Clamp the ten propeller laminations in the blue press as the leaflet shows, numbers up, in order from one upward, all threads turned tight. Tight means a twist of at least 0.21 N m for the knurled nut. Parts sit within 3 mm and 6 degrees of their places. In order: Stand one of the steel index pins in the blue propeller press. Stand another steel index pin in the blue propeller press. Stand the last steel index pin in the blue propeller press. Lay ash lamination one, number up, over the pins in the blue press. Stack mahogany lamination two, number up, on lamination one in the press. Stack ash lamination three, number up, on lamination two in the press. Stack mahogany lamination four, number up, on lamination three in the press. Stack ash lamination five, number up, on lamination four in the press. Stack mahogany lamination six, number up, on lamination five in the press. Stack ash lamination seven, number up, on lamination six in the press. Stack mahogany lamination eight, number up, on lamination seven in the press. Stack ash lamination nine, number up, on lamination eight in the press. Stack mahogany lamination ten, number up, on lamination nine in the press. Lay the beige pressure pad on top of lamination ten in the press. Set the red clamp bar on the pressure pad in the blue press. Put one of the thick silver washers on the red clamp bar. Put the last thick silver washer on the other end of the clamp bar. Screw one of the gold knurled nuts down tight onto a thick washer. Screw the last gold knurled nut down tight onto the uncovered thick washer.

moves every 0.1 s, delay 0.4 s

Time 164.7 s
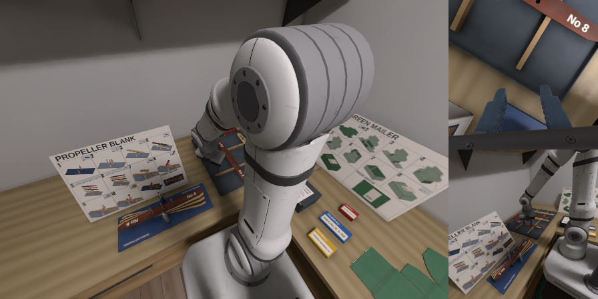C545 R502636365507598518592500462040e520514290

R557505539502483499500
R557505539502483499500
R557505539501483499500
R558505539501483500500
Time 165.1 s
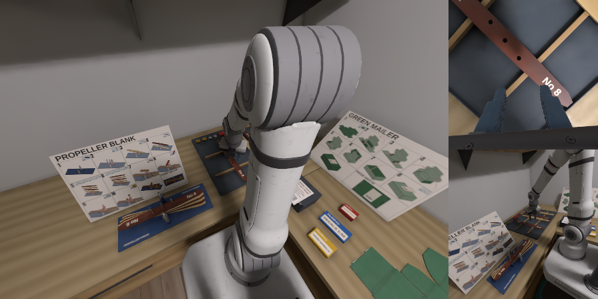C545 R522637378503598520598501482040e524516299

R558504539501484500500
R558503539502484500500
R557503539502483499500
R557504538502483499500
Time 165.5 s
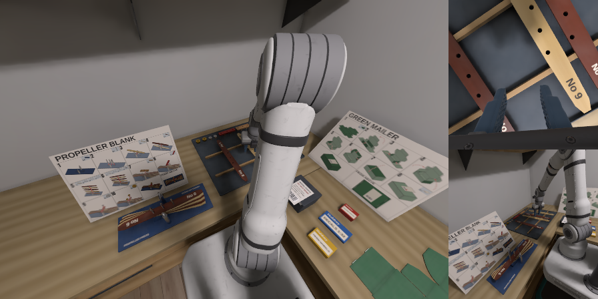C545 R547639395497598522600501508040e532520312

R556507537501484500500
R550514533501486500500
R541520528501488500500
R525523517501492499500
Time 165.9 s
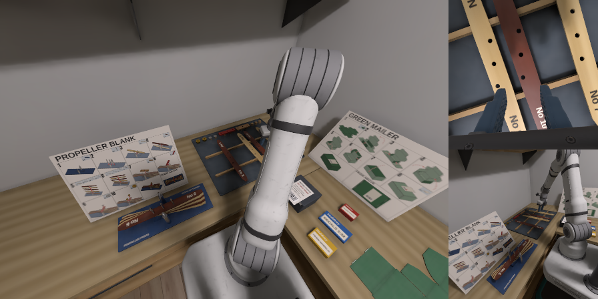C545 R567640408493597522596500528040e543527326

R512521508
R502513502
R500505500500500500500
hold
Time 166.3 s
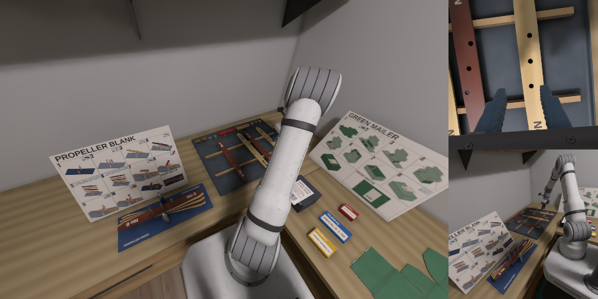C545 R584647419489597521590501544040e555538338

hold
hold
R499508500
R499516500
